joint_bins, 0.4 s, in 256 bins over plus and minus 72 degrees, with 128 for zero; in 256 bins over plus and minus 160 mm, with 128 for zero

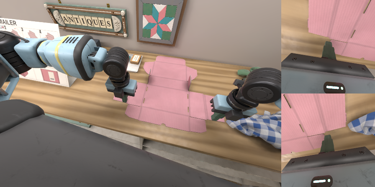R joints 113 50 -93 116 84 -85 62, 454 -215 50, 1 1 -100, 9 -100 -1, 0. L joints 115 45 -96 122 84 -85 82, 420 175 50, 1 0 -100, 8 -100 0, 0. Torso joints 394. Base. Head 18 54. Camera 187 22 468, 56 18 -81, 31 -95 0

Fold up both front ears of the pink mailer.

122 130 125 131 120 132 131 1 122 128 124 131 118 132 132 1 128 128 128 128 128 128
